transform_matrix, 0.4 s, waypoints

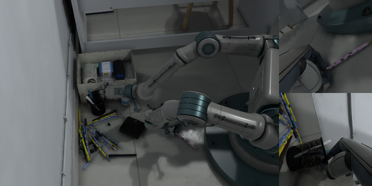R 771 12 89, 69 -30 -66, 69 55 47, 0, tips 15 40 122, 17 56 121, 6 35 81, -9 30 73, -18 32 66. L 401 59 -4, -13 4 -99, 46 89 -3, 0, tips 18 -37 104, 20 -53 103, 7 -36 86, -9 -31 78, -18 -33 70. Camera 342 805 1190, 19 -60 -78, -96 -30 0
right matrix: -0.222 0.686 0.693 0.771 0.778 0.553 -0.298 0.012 -0.588 0.473 -0.656 0.089; gripper: 0.000; thumb: 0.015 0.040 0.122; index: 0.017 0.056 0.121; middle: 0.006 0.035 0.081; ring: -0.009 0.030 0.073; little: -0.018 0.032 0.066
left matrix: -0.876 0.464 -0.134 0.401 0.463 0.885 0.042 0.059 0.138 -0.025 -0.990 -0.004; gripper: 0.000; thumb: 0.018 -0.037 0.104; index: 0.020 -0.053 0.103; middle: 0.007 -0.036 0.086; ring: -0.009 -0.031 0.078; little: -0.018 -0.033 0.070

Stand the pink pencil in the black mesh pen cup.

right matrix: -0.222 0.686 0.693 0.771 0.778 0.553 -0.298 0.012 -0.587 0.474 -0.656 0.089; thumb: 0.016 0.045 0.120; index: 0.018 0.053 0.120; middle: 0.007 0.034 0.082; ring: -0.009 0.030 0.072; little: -0.017 0.032 0.067
left matrix: -0.875 0.463 -0.140 0.399 0.462 0.886 0.040 0.058 0.142 -0.030 -0.989 -0.002; thumb: 0.018 -0.041 0.102; index: 0.021 -0.049 0.100; middle: 0.007 -0.034 0.082; ring: -0.009 -0.030 0.074; little: -0.017 -0.031 0.065
